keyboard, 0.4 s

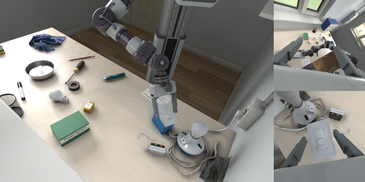R 202 598 487, 26 79 -56, -90 -1 -43, 86. L 292 -22 514, -87 50 -3, -25 -36 90, 104. Camera 697, 8 70 71, 99 -11 0

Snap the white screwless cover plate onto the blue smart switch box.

R> a1 r30 s5 j1 z5
